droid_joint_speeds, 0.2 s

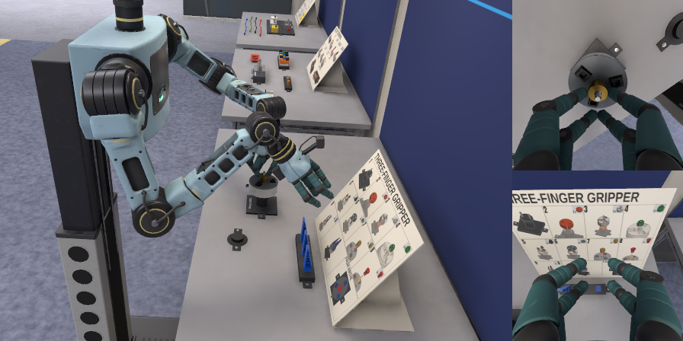R joints 8 2 -17 125 -8 -90 106, 519 -151 261, 69 0 -73, 0 -100 0, 28, tips 19 -22 131, 19 22 131, -19 22 131, -19 -22 131. L joints 37 42 -61 111 53 -100 100, 381 173 124, -8 9 -99, -74 -67 0, 26, tips 19 21 132, 19 -21 131, -19 -7 132, -19 7 132. Torso joints 872. Base. Camera 341 -1059 837, 2 87 -50, 100 1 6

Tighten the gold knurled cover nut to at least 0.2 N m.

[0.00, 0.00, 0.00, 0.00, 0.00, 0.00, 0.00, 0.75, 0.000, 0.000, 0.000, 0.000, 0.000, 0.000, 0.000, 0.000, 0.000, 0.000, 0.000, 0.000, 0.08, 0.05, -0.10, 0.03, -0.01, 0.05, -0.66, 0.95, 0.000, -0.091, -0.043, 0.000, 0.129, -0.070, 0.000, 0.107, -0.081, 0.000, -0.108, -0.081, 0.000, 0.000, 0.000, 0.00]
